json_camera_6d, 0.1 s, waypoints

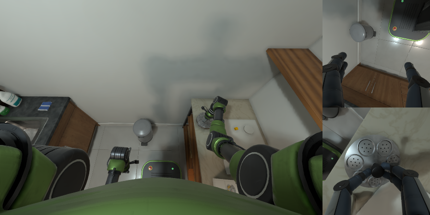R 397 96 1006, 15 37 92, 72 -68 15, 20, tips 0 -18 144, 12 19 146, -12 19 146. L -228 362 794, -8 23 97, 4 97 -23, 126, tips 0 75 145, 12 -74 147, -12 -74 147. Base. Camera 1821, 0 -50 -87
{"right": {"position": [0.397, 0.096, 1.006], "rotation": [-0.677, -0.635, 0.373, 0.720, -0.677, 0.154], "gripper": 0.020, "thumb": [0.000, -0.018, 0.144], "index": [0.012, 0.019, 0.146], "middle": [-0.012, 0.019, 0.146]}, "left": {"position": [-0.228, 0.362, 0.794], "rotation": [0.996, -0.020, 0.091, 0.041, 0.972, -0.232], "gripper": 0.126, "thumb": [0.000, 0.075, 0.145], "index": [0.012, -0.074, 0.147], "middle": [-0.012, -0.074, 0.147]}, "base": [0.000, 0.000, 0.000]}

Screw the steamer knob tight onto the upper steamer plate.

{"right": {"position": [0.397, 0.096, 1.008], "rotation": [-0.297, -0.827, 0.478, 0.936, -0.351, -0.024], "gripper": 0.006, "thumb": [0.000, 0.006, 0.132], "index": [0.012, 0.000, 0.138], "middle": [-0.012, -0.002, 0.138]}, "left": {"position": [-0.227, 0.361, 0.794], "rotation": [0.995, -0.022, 0.095, 0.044, 0.971, -0.233], "gripper": 0.126, "thumb": [0.000, 0.075, 0.145], "index": [0.012, -0.074, 0.147], "middle": [-0.012, -0.074, 0.147]}, "base": [0.000, 0.000, 0.000]}
